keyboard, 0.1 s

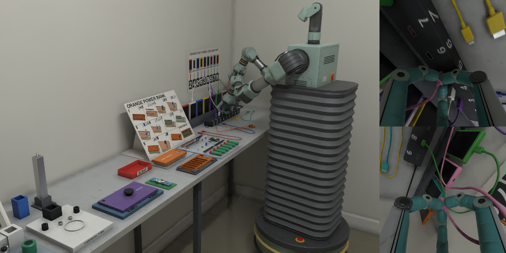R 305 460 2588, -40 89 24, -74 -46 48, 7, tips 0 -9 131, 11 5 133, -12 6 133. L 222 635 2402, -34 92 21, 77 40 -50, 9, tips 0 5 132, 14 -8 134, -14 -9 134. Base. Camera 679, 0 29 96, 100 0 0

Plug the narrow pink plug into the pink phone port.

L> x9 thumb 0 12 5 index 12 -7 8 middle -12 -6 8
